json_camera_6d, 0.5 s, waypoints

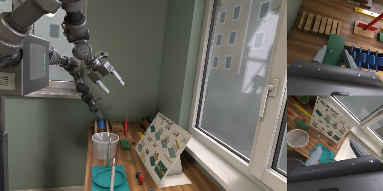R -138 -39 874, 58 71 40, 78 -34 -52, 90. L -354 177 1581, 51 82 28, 24 17 -95, 53. Base. Camera 580, 10 -98 -16
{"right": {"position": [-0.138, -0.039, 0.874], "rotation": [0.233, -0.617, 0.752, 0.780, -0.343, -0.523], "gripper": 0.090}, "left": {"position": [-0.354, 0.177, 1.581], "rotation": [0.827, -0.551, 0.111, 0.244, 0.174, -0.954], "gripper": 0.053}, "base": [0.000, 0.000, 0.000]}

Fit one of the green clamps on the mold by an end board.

{"right": {"position": [-0.138, -0.039, 0.874], "rotation": [0.233, -0.617, 0.752, 0.780, -0.343, -0.523], "gripper": 0.090}, "left": {"position": [-0.355, 0.189, 1.583], "rotation": [0.826, -0.552, 0.111, 0.245, 0.175, -0.954], "gripper": 0.043}, "base": [0.000, 0.000, 0.000]}
